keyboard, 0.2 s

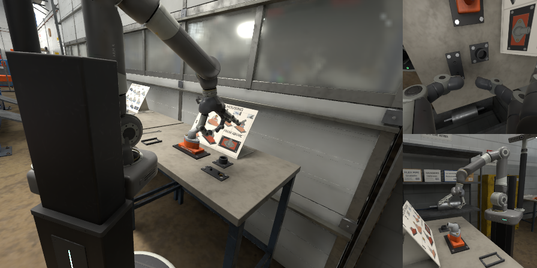R 79 251 790, 20 97 15, 81 -25 53, 19, tips 0 -23 158, 30 122 160, 0 20 161, -30 125 157. Base. Camera 435, 3 31 95, 100 -8 0

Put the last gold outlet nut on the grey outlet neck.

> d20 f26 s32 k3 j4
